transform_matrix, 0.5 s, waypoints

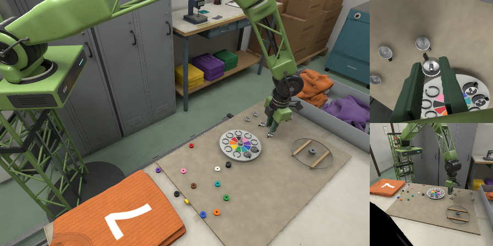R 984 -107 67, 1 0 -100, 19 -98 0, 23. Base. Camera 580 -760 741, 4 73 -68, 100 -6 -1
matrix: 0.982 0.190 0.006 0.984 0.190 -0.982 -0.002 -0.107 0.005 0.003 -1.000 0.067; gripper: 0.023
base: 0.000 0.000 0.000

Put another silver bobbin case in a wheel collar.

matrix: 0.990 -0.138 -0.002 0.913 -0.138 -0.990 -0.001 -0.142 -0.002 0.002 -1.000 0.059; gripper: 0.018
